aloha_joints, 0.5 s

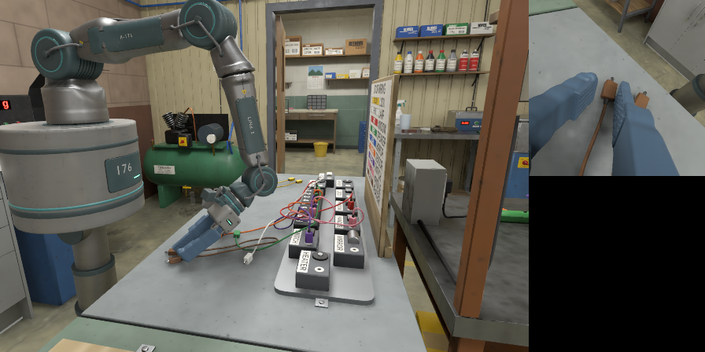R joints 2 77 92 -36 64 -8, 389 -141 887, -65 -51 -57, -62 79 0, 24. Torso joints 411. Base. Camera 735 -749 1237, -22 94 -25, 97 22 -2
[0.031, 1.344, 1.601, -0.627, 1.117, -0.137, 0.27, 0.411, 0.000, 0.000, 0.000]

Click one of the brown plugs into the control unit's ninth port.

[0.040, 1.342, 1.621, -0.638, 1.099, -0.127, 0.27, 0.410, 0.000, 0.000, 0.000]
